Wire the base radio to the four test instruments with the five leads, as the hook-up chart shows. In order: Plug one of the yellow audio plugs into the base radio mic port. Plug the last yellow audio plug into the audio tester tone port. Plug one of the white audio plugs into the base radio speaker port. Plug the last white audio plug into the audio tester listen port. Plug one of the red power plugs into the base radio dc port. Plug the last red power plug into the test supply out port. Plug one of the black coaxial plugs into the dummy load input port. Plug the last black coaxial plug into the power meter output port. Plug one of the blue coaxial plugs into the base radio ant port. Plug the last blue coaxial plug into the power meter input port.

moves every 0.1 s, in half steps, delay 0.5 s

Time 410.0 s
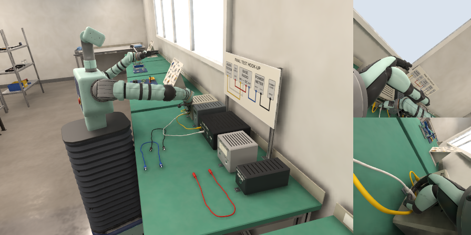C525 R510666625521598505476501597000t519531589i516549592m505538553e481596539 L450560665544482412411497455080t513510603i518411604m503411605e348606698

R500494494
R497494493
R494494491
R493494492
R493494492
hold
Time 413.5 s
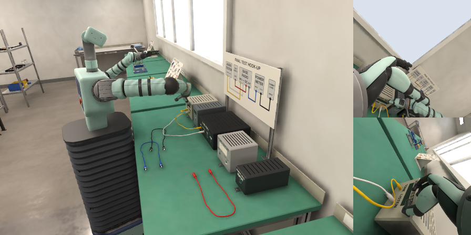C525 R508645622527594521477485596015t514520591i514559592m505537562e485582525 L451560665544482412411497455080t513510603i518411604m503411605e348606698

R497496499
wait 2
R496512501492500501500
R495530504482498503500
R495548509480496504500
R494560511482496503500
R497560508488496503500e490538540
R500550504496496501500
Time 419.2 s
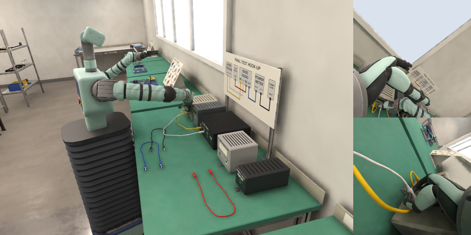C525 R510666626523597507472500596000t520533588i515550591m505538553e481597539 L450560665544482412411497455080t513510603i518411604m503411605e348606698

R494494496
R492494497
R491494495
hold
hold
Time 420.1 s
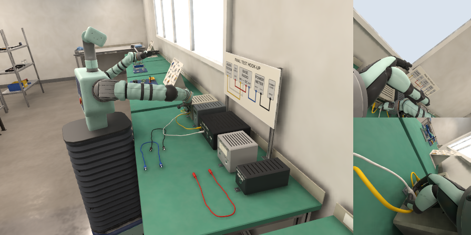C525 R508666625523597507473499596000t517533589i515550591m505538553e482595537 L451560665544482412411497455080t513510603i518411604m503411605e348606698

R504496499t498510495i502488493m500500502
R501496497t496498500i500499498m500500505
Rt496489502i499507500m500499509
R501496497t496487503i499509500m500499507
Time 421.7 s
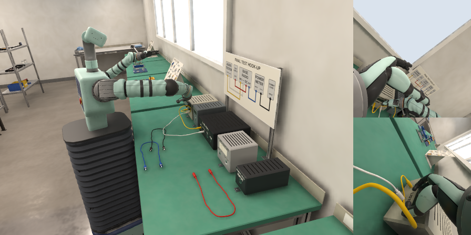C525 R509652624525596511476496597020t513516590i514560592m505537562e484585532 L451560666544482412410497456080t513510603i518411604m503411605e348606698

hold
hold
hold
R496510501493500503500
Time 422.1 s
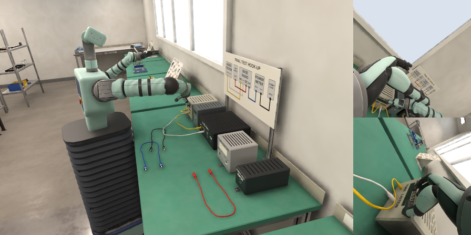C525 R508646622528594521477485596016t513519591i514559592m505537562e485582525 L451560665544482412411497455080t513510603i518411604m503411605e348606698

R495528504483498505500
R495548509478496504500
R496560512480496504500
R497560510488496503500e490540540
R500552504e491538525
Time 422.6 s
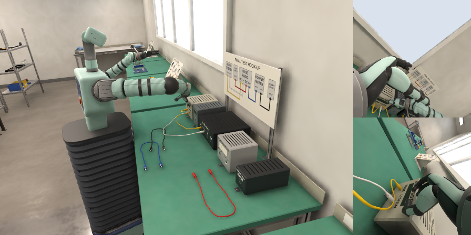C525 R508645622527594521477486596015t514520591i514559592m505537562e485582526 L451560665544482412411497455080t513510603i518411604m503411605e348606698

R502538499500498500500e493534514
R501526497
R499512496501498497500
hold
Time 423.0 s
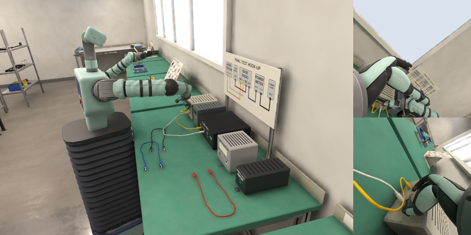C525 R507657624523597507475499597015t514520591i514559592m505537562e483589535 L451560665544482412411497455080t513510603i518411604m503411605e348606698

R499498498500500500500
R499498498t500502500i500497500
Rt500504500i500495500
hold
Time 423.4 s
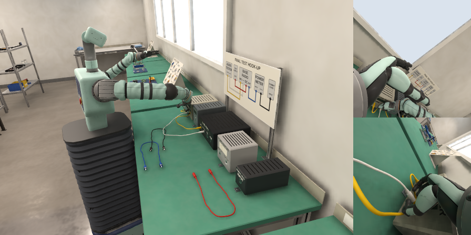C525 R508666625522597507473499596015t514520591i514559592m505537562e482594537 L451560665544482412411497455080t513510603i518411604m503411605e348606698

Ri501495500
Rt501503500i501495500
Ri501495500
Rt500502500i500495500
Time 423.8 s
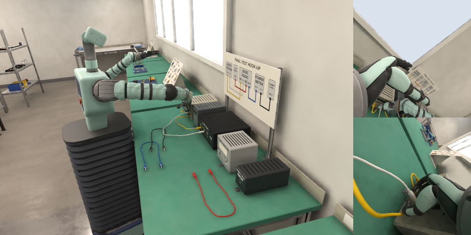C525 R508666625523597507473499596014t514521591i514558592m505537562e482594537 L451560665544482412411497455080t513510603i518411604m503411605e348606698

Rt500503500i500500499
hold
Rt500503500
Rt500503500
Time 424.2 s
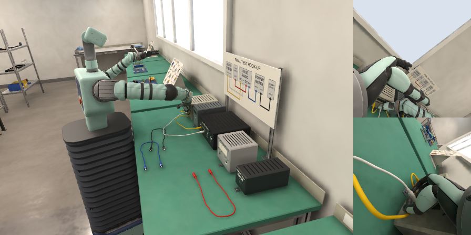C525 R508666625523597507473499596007t515525591i515552592m505537562e482594537 L451560665544482412411497455080t513510603i518411604m503411605e348606698

Rt500503500
Rt500504499
Rt500502498i500497499
Rt501509494i502490495m500500498
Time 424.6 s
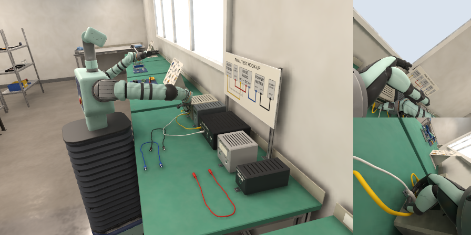C525 R508666625523597507473499596003t515528591i515552591m505537562e482594537 L451560665544482412411497455080t513510603i518411604m503411605e348606698

Rt502515490i503484491m500500497
Rt502517489i503483489
R500498496i503484490m500500497
R502498495m500500497
R504496494
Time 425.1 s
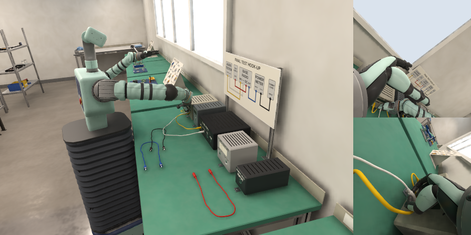C525 R508666625523597507473499596001t515530590i515552591m505537562e482594537 L451560665544482412411497455080t513510603i518411604m503411605e348606698

R507494495m500500497
R507492497
R508492499
R511494500t502516490i504483490m500500498
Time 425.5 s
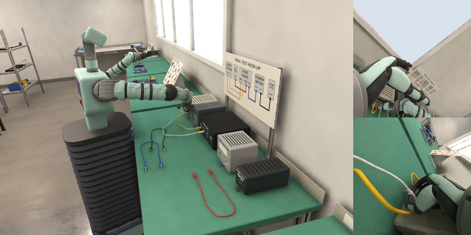C525 R508666625523597507473499596000t515532589i516550591m505537559e482595537 L451560665544482412411497455080t513510603i518411604m503411605e348606698

R512496502
R513498499
R516498496i504483490m500501498
R517496495
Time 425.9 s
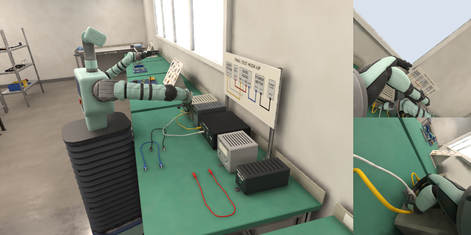C525 R508666625523597507472500596000t516532589i515550591m505537556e482595537 L450560665544482412411497455080t513510603i518411604m503411605e348606698

R517494495
R518494497
R519492499
R518494502
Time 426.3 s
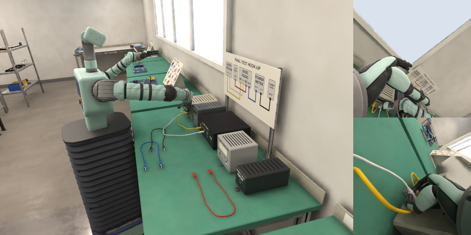C525 R508666625523597507472499596000t517532589i515550591m505537554e481596538 L450560665544482412411497455080t513510603i518411604m503411605e348606698

R518496502
R519498499
R521500498
R521498498
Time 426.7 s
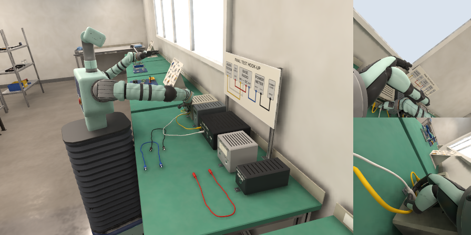C525 R509666625523597507472500596000t518532589i515550591m505538552e481597538 L450560665544482412411497455080t513510603i518411604m503411605e348606698

R520496496
hold
hold
hold
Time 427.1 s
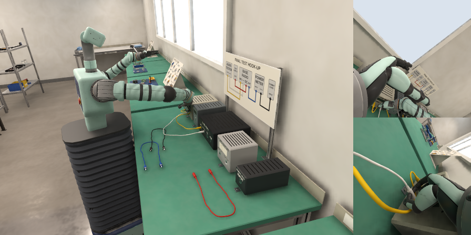C525 R510666626523597507472499596000t520532589i515550591m505538552e481597539 L450560665544482412410497455080t513510603i518411604m503411605e348606698

R509494496
R500494496
R496496495
R494496496
R494494496
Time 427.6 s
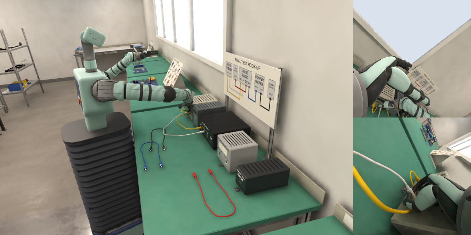C525 R510666626523597507472499596000t520532589i515550591m505538552e481597539 L450560665544482412411497455080t513510603i518411604m503411605e348606698

R491494495
hold
hold
hold
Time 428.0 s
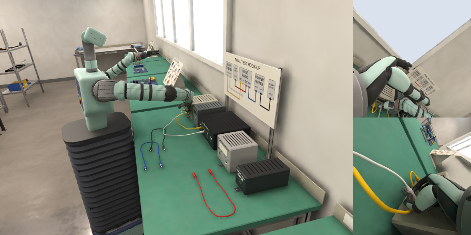C525 R509666625523597507472499596000t518532589i515550591m505538552e482596538 L451560665544482412411497455080t513510603i518411604m503411605e348606698

R504494500
R512494502
hold
Rt499516490i504483488
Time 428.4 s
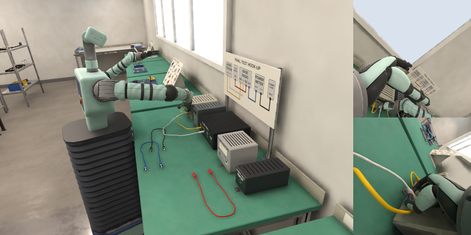C525 R509666625523597507473499596000t517532589i515550592m505538552e482595537 L451560665544482412411497455080t513510603i518411604m503411605e348606698

R504496499t498510494i503488492m500500502
R501496497t496498500i500499497m500498506
Rt495489502i499508499m500500507
Rt495487503i499509500m500501506
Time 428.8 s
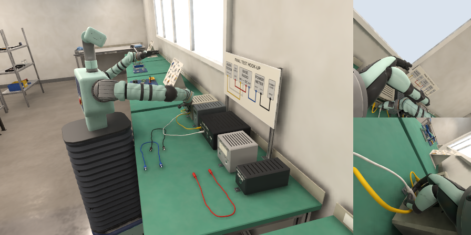C525 R509666625523597507472500596000t519532589i515550592m505538552e481596538 L450560665544482412411497455080t513510603i518411604m503411605e348606698

Rt497487503i499510501m500500505
R499494496t498491500i499506501
R497480497t498494499i499505501
R499464496500502500500
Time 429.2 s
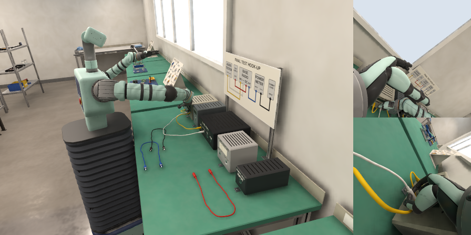C525 R509666625523597507473499596002t517529590i515551591m505536557e482596538 L451560665544482412411497455080t513510603i518411604m503411605e348606698

R496446491502504499500t500503498i500497499e509456486
R495434487504504499500t501511497i502489496m500500498
R493434483514504497500t501502500i500499500m500500501
R492444484522504496500t501505499i501494498m500500499
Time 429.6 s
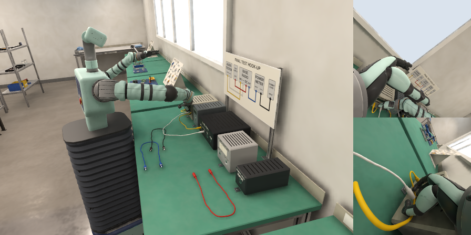C525 R509664625523597507473499596018t514518591i514560591m505536562e482595538 L451560665544482412411497455080t513510603i518411604m503411605e348606698

R492458486520504496500t500496502i499504502m500500501
R496470489514502499500
R497482493i499504502
R497490497503500501500
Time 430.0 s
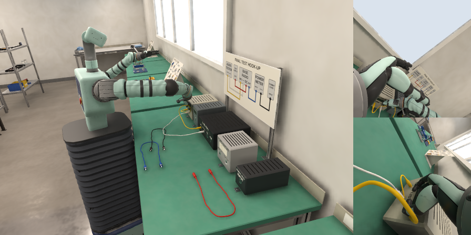C525 R509652624525596511476495597009t514524589i515554589m505536561e484585531 L451560665544482412410497456080t513510603i518411604m503411605e348606698

hold
R497496497
R499496496
hold
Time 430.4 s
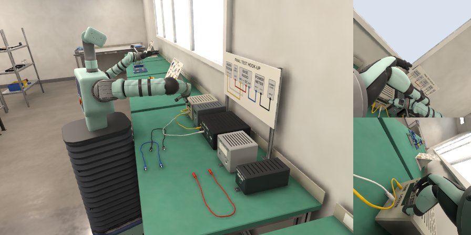C525 R508645622527594521477485596014t514520591i514558591m505536562e485582525 L451560665544482412411497455080t513510603i518411604m503411605e348606698

hold
R496512501492498501500
R493528505482498503500
R493546509478498504500
R494560513480496504500e491530553
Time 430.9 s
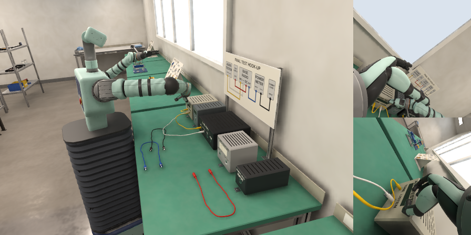C525 R508645622527594522477484596015t514520591i514558592m505536562e485582524 L451560665544482412411497455080t513510603i518411604m503411605e348606698

R497562510487494501500
R500554504
R500538500499498498500
R501524497
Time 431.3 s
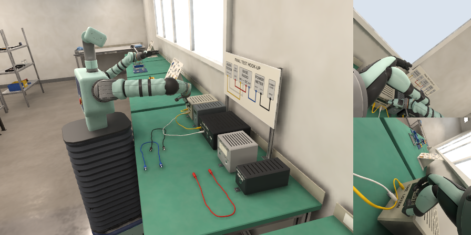C525 R507650623525596513477493597015t514520591i514558592m505536562e484584531 L451560665544482412411497455080t513510603i518411604m503411605e348606698

R501512497
R499502498
hold
Rt500503500i500497500
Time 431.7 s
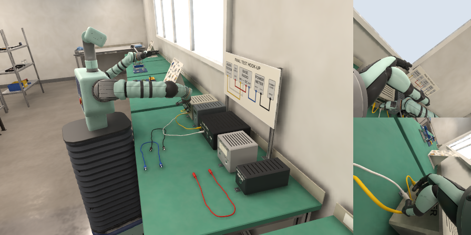C525 R507663625523597506473500596015t514520591i514558592m505536562e482592537 L451560665544482412411497455080t513510603i518411604m503411605e348606698

Rt501505500i501495500
Ri501495500
Ri501495500
Rt500502500i500495500
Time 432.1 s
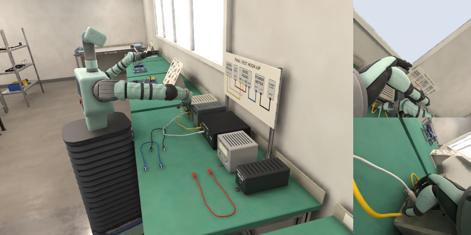C525 R508666625524597506473500596015t514520591i514559592m505536562e482594537 L451560665544482412411497455080t513510603i518411604m503411605e348606698

Rt500502500i501495500
Rt500502500i501495500
Rt500503500i500500499
hold
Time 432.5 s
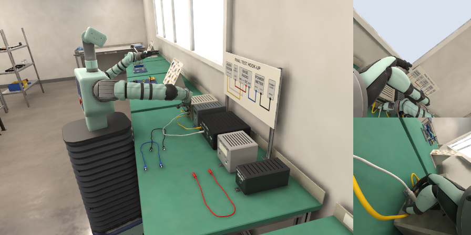C525 R508666625524597506473500596008t515524591i515554592m505536562e482594537 L451560665544482412411497455080t513510603i518411604m503411605e348606698

Rt500503499
Rt500504500
hold
Rt500499500
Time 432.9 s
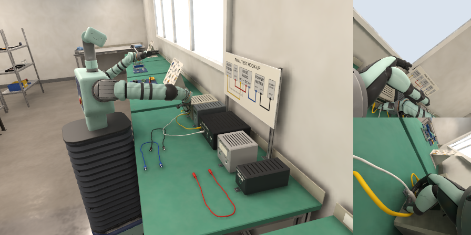C525 R507666625524597506473500596004t515527591i515550592m505536562e482594537 L451560665544482412411497455080t513510603i518411604m503411605e348606698

Rt500506496i501493497m500500499
Rt502513492i503486493m500500497
Rt502518489i504482489
Rm500500497
R500498496m500500497
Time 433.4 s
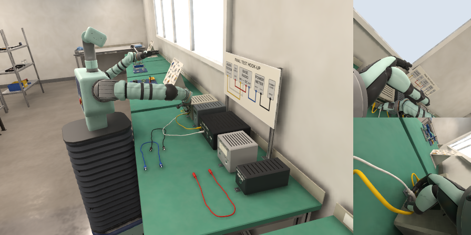C525 R508666625524597506473500596002t515530591i515552592m505536562e482594537 L451560665544482412411497455080t513510603i518411604m503411605e348606698

R504500494
R506498493m500500497
R507494495
R507492497
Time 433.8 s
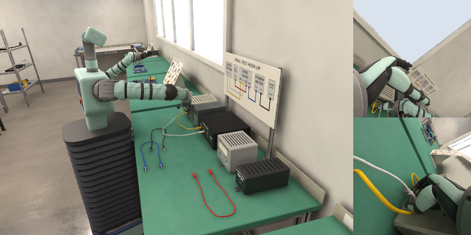C525 R508666625524597506473500596000t515531590i515550591m506536559e482594537 L451560665544482412411497455080t513510603i518411604m503411605e348606698

R510492498t502516490m500500498
R511494500502500499500
R512496502
R513498499
